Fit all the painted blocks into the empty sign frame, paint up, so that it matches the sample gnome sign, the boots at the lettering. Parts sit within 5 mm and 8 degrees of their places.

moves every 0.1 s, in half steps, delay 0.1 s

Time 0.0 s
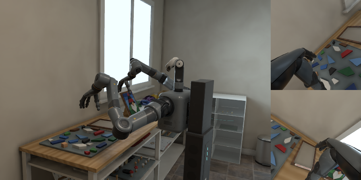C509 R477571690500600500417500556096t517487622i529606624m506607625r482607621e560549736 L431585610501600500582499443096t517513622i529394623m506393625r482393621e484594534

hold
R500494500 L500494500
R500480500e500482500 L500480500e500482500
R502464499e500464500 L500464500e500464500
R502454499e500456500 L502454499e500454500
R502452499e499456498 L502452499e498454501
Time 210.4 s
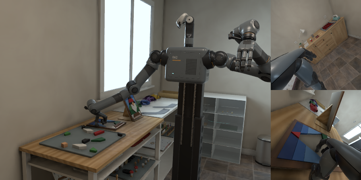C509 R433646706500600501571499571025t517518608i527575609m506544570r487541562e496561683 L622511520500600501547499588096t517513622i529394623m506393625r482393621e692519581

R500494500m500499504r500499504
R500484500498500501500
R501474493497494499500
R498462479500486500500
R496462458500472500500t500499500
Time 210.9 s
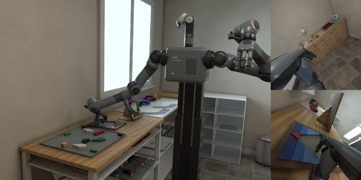C509 R433642705500600500568500573024t518518608i526574609m506543574r487540566e500564685 L622511520500600501547499588096t517513622i529394623m506393625r482393621e692519581

R494466431500454500500
R493474417500444500500
R490478411500440500500e527512502
R490484411500438500500e519508505
R490490409500438500500e515508500
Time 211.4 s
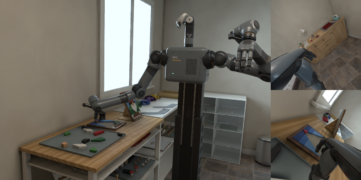C509 R430634685500600500527500596025t517518608i526574609m506543574r487540566e508568685 L622511519500600501547499588096t517513622i529394623m506393625r482393621e692519581

R490494409500440500500e510506498
R491496407500438500500
R490496405500438500500
R490496405498440501500
R491500407498442501500
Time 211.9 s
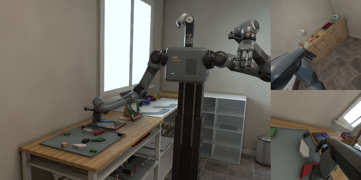C509 R427632659500600501469500595025t517518608i526574609m506543574r487540566e509569683 L622511520500600501547499588096t517513622i529394623m506393625r482393621e692519581

R490508405498442501500
R491512407498444501500
R492514415500450500500
R494514427500458500500
R496514441498468501500e487492490
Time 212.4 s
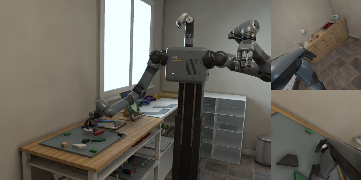C509 R425635634500600501426500567025t517518608i526574609m506543574r487540566e507568678 L622511520500600501547499588096t517513622i529394623m506393625r482393621e692519581

R497512460498478501500
R498510479498488501500
R498508490
hold
R500500500
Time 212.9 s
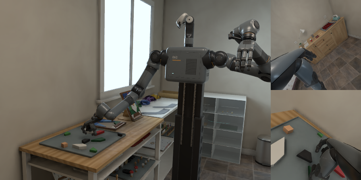C509 R424638626500600500417500556025t517518608i526574609m506543574r487540566e505567676 L622511520500600501547499588096t517513622i529394623m506393625r482393621e692519581

hold
hold
hold
R495504498t500501500
R487510494500498500500t500503500i500497500m500500499r500500499
R477516490t500502500i500498500m500501500r500500501
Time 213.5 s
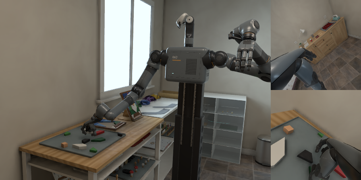C509 R423639626500600500417500555023t518518608i526574609m506543574r487540566e504567675 L622511520500600501547499588096t517513622i529394623m506393625r482393621e692519581

R471524488r500501500
R477528490t500504499i500497499m500500498r500501498
R485528495t500499500i500499500m500500501r500501500
R495522498t500502500i500497500m500500499r500500499
R499512498t500500501i500501501m500500502r500499502
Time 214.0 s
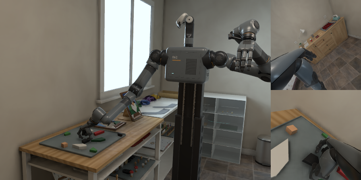C509 R418646623500600500417500555020t517521607i526571608m506544574r487541566e501564666 L622511520500600501547499588096t517513622i529394623m506393625r482393621e692519581

R500506500m500500501
hold
hold
hold
Rt500505500i500495500
hold
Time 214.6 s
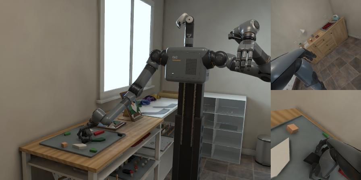C509 R418646623500600500416500555019t518522608i526571609m506544575r487540567e501564666 L622511520500600501547499588096t517513622i529394623m506393625r482393621e692519581

Ri500495500
Rt500499499i500499499
Rt500501498i500497498m500500498r500500498
Rt500502498i500496498m500500497r500500497
Rt500503499
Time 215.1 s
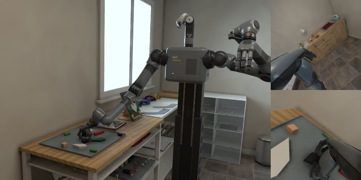C509 R418646623500600500416500555015t517524607i526567608m506544573r487540565e501564666 L622511520500600501547499588096t517513622i529394623m506393625r482393621e692519581

Rm500500497r500500497
Rm500500497r500500497
Rm500500497r500500497
Ri500496499m500500497r500500497
R500496500
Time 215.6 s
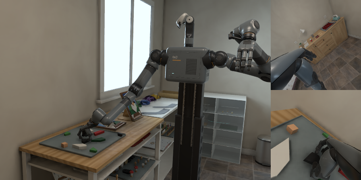C509 R418646623500600500416500555014t517525607i526567609m506544569r487540561e501564666 L622511520500600501547499588096t517513622i529394623m506393625r482393621e692519581

R501486502m500500497r500501498
R500468504
R502450510
R503450533m500501499r500501499
R506466573
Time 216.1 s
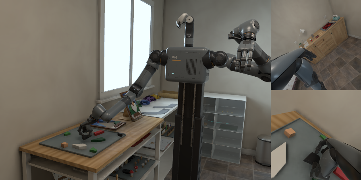C509 R418637627500600500417500555014t517525608i526567609m506544566r487541559e502565674 L622511519500600501547499588096t517513622i529394623m506393625r482393621e692519581

R507478603501498497500
R507480616
R507482616e525496600
R509488615500498500500e528488597
R511494614e534486590
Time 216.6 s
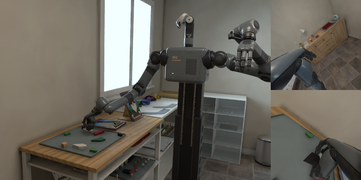C509 R420632657500600500416500554015t517525608i526567609m506545565r487542558e509566701 L622511520500600501547499588096t517513622i529394623m506393625r482393621e692519581

R514498615e536482580
R514500615e537478576
R512502616
R510502617500498500500
R511502614
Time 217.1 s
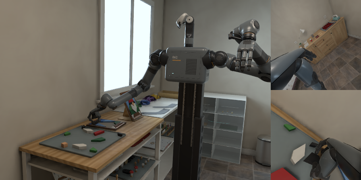C509 R424631689500600500415500553015t517525608i526567609m506545565r487542558e520560721 L622511520500600501547499588096t517513622i529394623m506393625r482393621e692519581

R511506614
R511514614500498500500e527468547
R509520608e520470539
R508518600
R506518584
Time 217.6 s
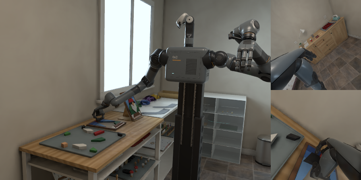C509 R426635719500600500414500552015t517525608i526567609m506545565r487542558e527552733 L622511520500600501547499588096t517513622i529394623m506393625r482393621e692519581

R506518564
R504514543
R503514523
R501510508
hold
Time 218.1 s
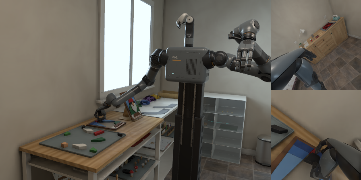C509 R428639730500600500414500552015t517525608i526567609m506545565r487542558e528551734 L622511520500600501547499588096t517513622i529394623m506393625r482393621e692519581

hold
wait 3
R498500501
R493500503
R493500503
R496504501
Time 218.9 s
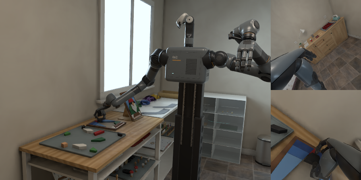C509 R427639730500600500415500552015t517525608i526567609m506545565r487542558e527551733 L622511520500600501547499588096t517513622i529394623m506393625r482393621e692519581

R500508500
R500508500
R500506500
R500506500
R500508500
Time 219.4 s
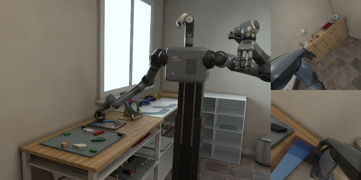C509 R426641730500600500415500552015t517525608i526567609m506545565r487542558e527552732 L622511520500600501547499588096t517513622i529394623m506393625r482393621e692519581

R500508500
R501510502
R501510502
R499508503
R496504501
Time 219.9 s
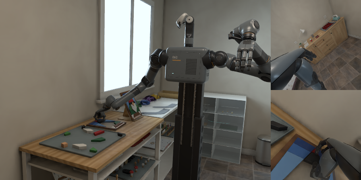C509 R426643731500600500415500552015t517525608i526567609m506545565r487542558e526554731 L622511520500600501547499588096t517513622i529394623m506393625r482393621e692519581

R493500503
R491500504
hold
hold
R496500501500498500500
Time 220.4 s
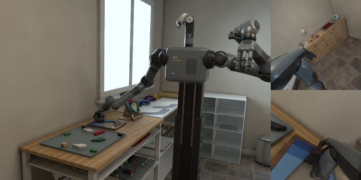C509 R425644731500600500415500552015t517524608i526567609m506545565r487542558e525554730 L622511520500600501547499588096t517513622i529394623m506393625r482393621e692519581

hold
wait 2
Rt501502499i500498499
Rt500500499i500499500
Rt500499500i500501500
Rt500498500i500502500
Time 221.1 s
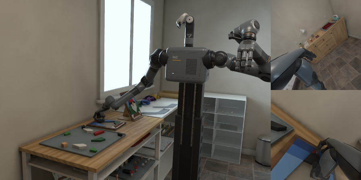C509 R425644731500600500414500551015t517524608i526566609m506545565r487542558e525554731 L622511520500600501547499588096t517513622i529394623m506393625r482393621e692519581

Rt500498500i500503500
hold
Ri500501500
hold
Rt500501500
Ri500501500m500499504r500499504
Rm500499507r500499505
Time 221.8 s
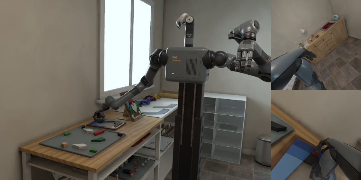C509 R425644731500600500414500551018t517522608i526569609m506545566r487541559e525553730 L622511520500600501547499588096t517513622i529394623m506393625r482393621e692519581

R502494499t500499500i500502500m500499507r500499506
R502484499
R500468500m500500502r500500503e506482519
R500450500m500500502r500500502e507472527
R503434501e512466534
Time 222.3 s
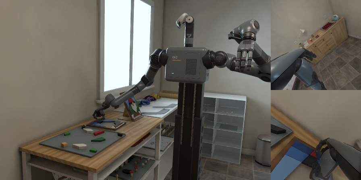C509 R425637731500600500414500551019t517521608i526571609m506544574r487541566e526550734 L622511520500600501547499588096t517513622i529394623m506393625r482393621e692519581

R501422502e512462536
R500422500e511462532
R501436497e508468525
R499454498e504476516
R498472501e502486510
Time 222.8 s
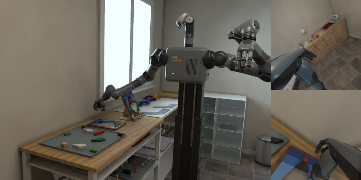C509 R425618731500600500414500551019t517521608i526571609m506544575r487540566e529541742 L622511520500600501547499588096t517513622i529394623m506393625r482393621e692519581

R501488502e500492504
R500496500
hold
hold
hold
R500504500e500506500 L500504500e499506498
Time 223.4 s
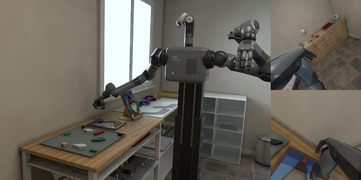C509 R425617731500600500414500551019t517521608i526571609m506544575r487540566e529540742 L622511520500600501547499588096t517513622i529394623m506393625r482393621e692519581

R500516500e500518500 L500516500e499518498
R500532500e500532500 L500532500e500532500
R500546500e499542498 L500546500e501542502
R500552500e499546496 L500552500e501548504
R500548500e499544498 L500546500e501544502
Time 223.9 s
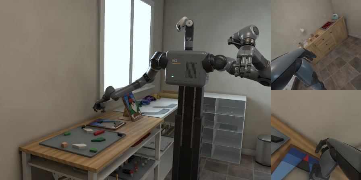C509 R425625731500600500414500551019t517521608i526571609m506544575r487540566e529546742 L622519520500600501547499588096t517513622i529394623m506393625r482393621e692526581

R500542500e500542500 L500540500e500542500
R500542500e500542500 L500542500e500542500
R500536500e501540502 L500538500e499540498
R500526500e502534506 L500526500e498532494
hold
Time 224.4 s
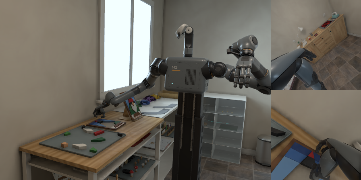C509 R425637731500600500414500551019t517521608i526571609m506544575r487540566e529560742 L622531520500600501547499588096t517513622i529394623m506393625r482393621e692540581

hold
hold
hold
L500502500
R501500497
R505500491500494500500
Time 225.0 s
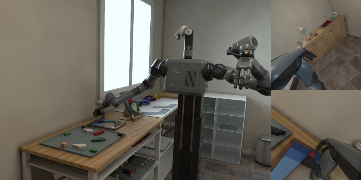C509 R425637731500600500414500551019t517521608i526571609m506544575r487540566e529560743 L622531520500600501547499588096t517513622i529394623m506393625r482393621e692540581

R510498483500486500500
R519494471500476500500
R527492459500466500500
R534490445500452500500
R537486436498442501500e526474517
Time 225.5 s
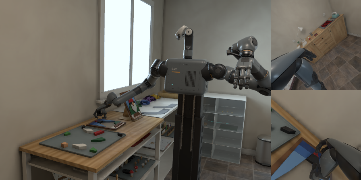C509 R429635723500600501405500531019t517521608i526571609m506544575r487540566e533555746 L622531520500600501547499588096t517513622i529394623m506393625r482393621e692540581

R538484433497436499500e530486510
R537486436499434498500e521486509
R531488438500432500500e503476512
R526492440498430501500e484464515
R523496444497430499500e465456514
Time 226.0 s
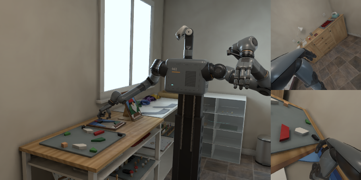C509 R439632706500600501405500470019t517521608i526571609m506544575r487540566e536550749 L622531520500600501547499588096t517513622i529394623m506393625r482393621e692540581

R518498448499430498500e447446513
R512498450500430500500e431444506
R507498452500430500500e431464495
R500498452499430498500e448508484
R495498450499428498500e461546473
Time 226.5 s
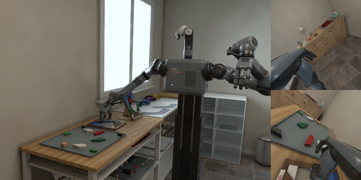C509 R443632692499600501444501417019t517521608i526571609m506544575r487540566e521542749 L622531520500600501547499588096t517513622i529394623m506393625r482393621e692540581

R489496451497428499500e452546465
R484496450497428499500
R476502451499428498500
R472508451499430498500
R465510449500430500500
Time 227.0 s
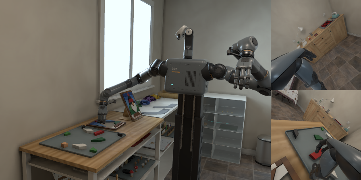C509 R439632679500600500508500400019t517521608i526571609m506544575r487540566e504552737 L622531520500600501547499588096t517513622i529394623m506393625r482393621e692540581

R461512451500432500500
R460512454500438500500
R461510457501446502500
R469508465503458501500
R476508473503468501500
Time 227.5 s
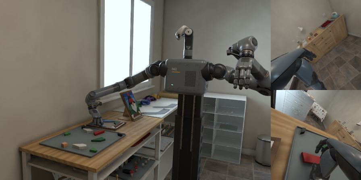C509 R430636667500600499558499419019t517521608i526571609m506544575r487540566e487556717 L622531520500600501547499588096t517513622i529394623m506393625r482393621e692540581

R485510484501480502500
R493510492500490500500
hold
hold
R500500500
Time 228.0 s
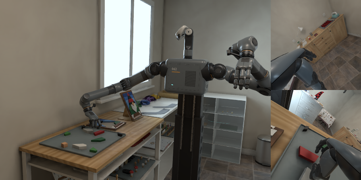C509 R426638662500600500572500430019t517521608i526571609m506544575r487540566e482558706 L622531520500600501547499588096t517513622i529394623m506393625r482393621e692540581

hold
hold
R504504500
R512508502
R522516500
R528522500
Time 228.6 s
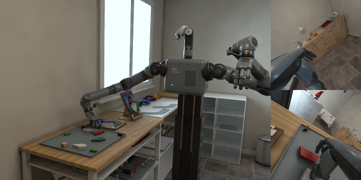C509 R428640662500600500571500430019t517521608i526571609m506544575r487540566e483559708 L622531520500600501547499588096t517513622i529394623m506393625r482393621e692540581

R522526502
R513526501
R506522500
R502512499
R500504500
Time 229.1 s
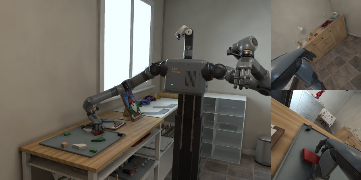C509 R432646662500600500571500430019t517521608i526571609m506544575r487540566e485562708 L622531520500600501547499588096t517513622i529394623m506393625r482393621e692540581

hold
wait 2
Rt501503500i500497500
Rt500505500i499495500
R500500500
Rt500502500i500495500
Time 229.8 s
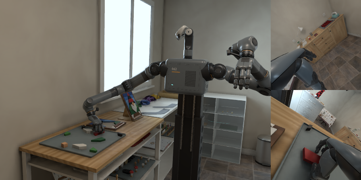C509 R432646662500600500571500430015t517524608i526568609m506544575r487540566e485562708 L622531520500600501547499588096t517513622i529394623m506393625r482393621e692540581

Rt500500499i500498499
Rt501502498i500497498m500500497r500500497
hold
Rt501504499i500497499m500500497r500500497
Rm500500497r500500497
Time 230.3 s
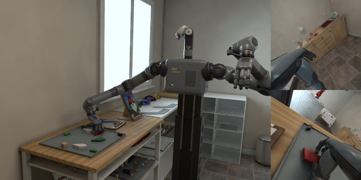C509 R432646662500600500571500430014t517525607i526567608m506544572r487541564e485562708 L622531520500600501547499588096t517513622i529394623m506393625r482393621e692540581

Ri500496499m500500497r500500497
Rm500500497
R500500500m500500497r500500497
R500492500
R500480500m500500497r500501498
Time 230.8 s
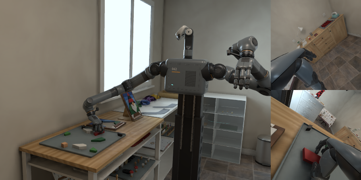C509 R432646662500600500571500430014t517525607i526567609m506544568r487541560e485561708 L622531520500600501547499588096t517513622i529394623m506393625r482393621e692540581

R501460504501498502500e499474529
R501446514
R501448547500494500500
R501458579499486498500
R501472601499482498500
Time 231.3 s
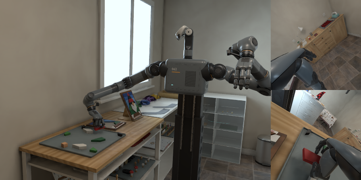C509 R432634669499600500574501433014t517525607i526567609m506544565r487541558e486553718 L622531520500600501547499588096t517513622i529394623m506393625r482393621e692540581

R500484608499480498500
R501492610499478498500
R500498608500480500500
R501504610502486499500
R501508605502492499500e501488508
